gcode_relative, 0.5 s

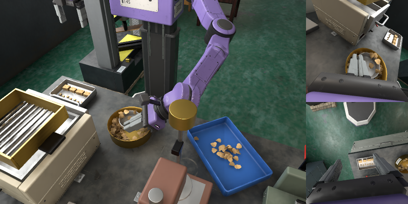R 429 -133 246, 0 0 -100, 0 100 0, 94. L 698 251 83, 33 -74 -59, -88 -47 10, 6. Camera 1101 538 668, -64 -32 -70, -42 91 -3

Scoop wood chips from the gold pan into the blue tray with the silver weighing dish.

T2 G91 G1 X-8.4 Y25.3 Z2.4 A-0.2 B-0.1 C4.0 S5.0
